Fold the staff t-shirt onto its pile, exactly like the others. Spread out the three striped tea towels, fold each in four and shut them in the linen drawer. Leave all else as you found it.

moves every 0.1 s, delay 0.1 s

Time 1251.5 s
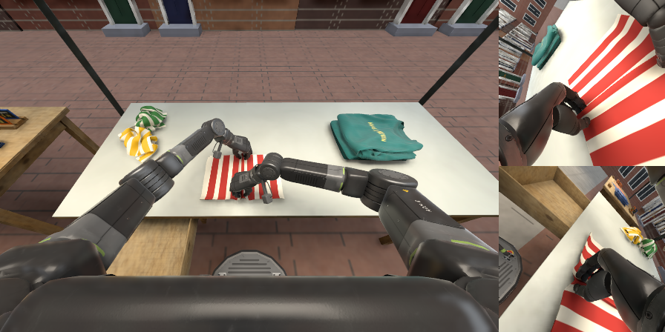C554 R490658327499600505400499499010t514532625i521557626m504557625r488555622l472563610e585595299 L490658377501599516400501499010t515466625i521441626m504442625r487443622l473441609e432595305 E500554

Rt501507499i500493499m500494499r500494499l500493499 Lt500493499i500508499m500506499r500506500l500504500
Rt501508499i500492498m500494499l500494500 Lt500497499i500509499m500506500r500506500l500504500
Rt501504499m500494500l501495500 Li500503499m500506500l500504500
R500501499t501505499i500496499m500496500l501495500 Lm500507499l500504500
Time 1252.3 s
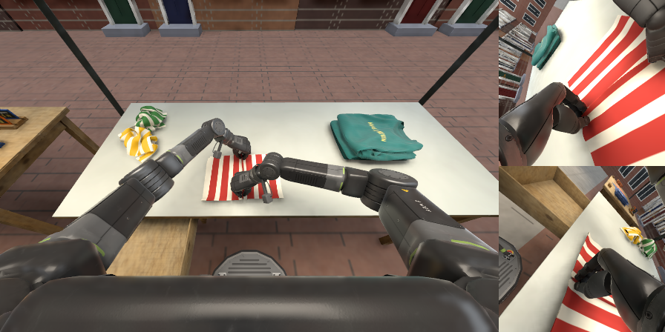C554 R490658327500600505400500499000t514536625i521550626m504551626r487548622l472550609e585594299 L490658377500599516400500499001t515464625i521448626m504449626r487452622l473450609e432595305 E500554

Lt504467485
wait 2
R500496499 L498497498
R500490499 L499491498i496518492
R500483499 L499484499
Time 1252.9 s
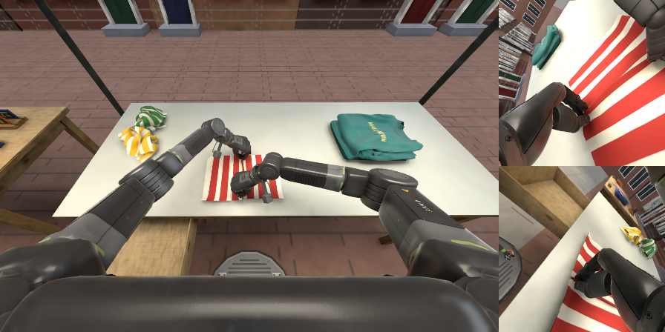C554 R490657327500600505400500499000t514537625i521551626m504551626r487549622l472549609e585594299 L490657376500599516400500499000t516462625i524448626m505448626r487452622l473451609e431595304 E500554

R500479499 L500479499
R500478498e503488506 L500477499t504468484e491491504
R500478498 L500477499
R499478499 L500477500
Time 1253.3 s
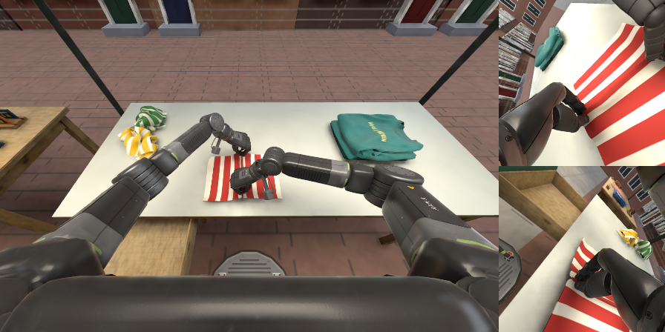C554 R490650327500600505400500499000t514537625i521551626m504551626r487548622l472549609e587591300 L490650376500599516400500499000t514462625i519447626m505448626r487452622l473451609e428593305 E500554

R499478499 L499478500
R500478499 L499478499
R500479499 L500478499
R500482499 L500481499
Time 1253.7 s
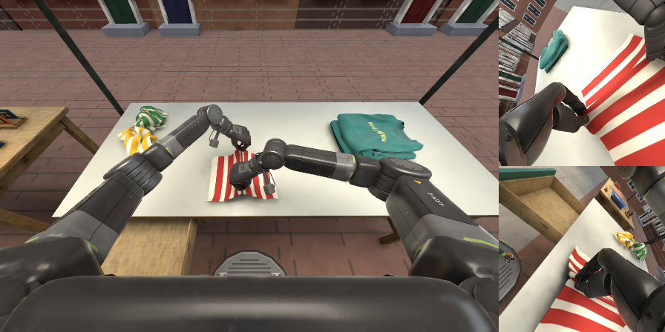C554 R490641327500600505400500499000t514537625i521551626m504551626r487548622l472549609e588587302 L489641376500599516400500499000t514462625i519447626m505448626r487452622l473451609e425590306 E500554

R500487499 L500487499
R500492499 L500493499
hold
L500498499
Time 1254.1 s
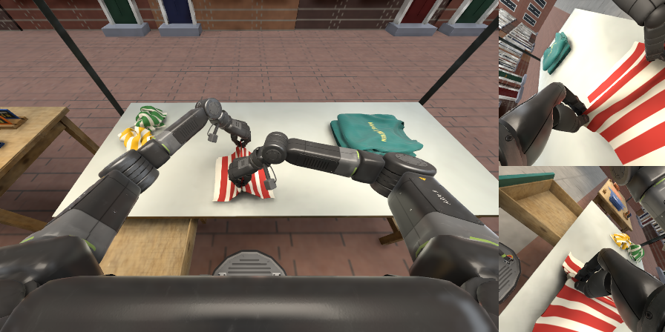C554 R490635327500600505400500499000t514537625i521551626m504551626r487548622l472549609e588584303 L490636376500599516400500499000t514462625i519447626m505448626r487452622l473451609e424588307 E500554

hold
hold
hold
hold
R500499498 L501499500
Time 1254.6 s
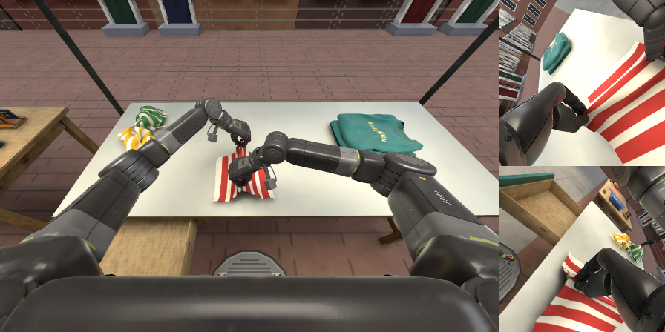C554 R490636327500600505400500499000t514537625i521551626m504551626r487548622l472549609e588584303 L490636376500599516400500499000t514462625i519447626m505448626r487452622l473451609e424588307 E500554

hold
R500499498
hold
R500499498
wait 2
R499493499 L499493499
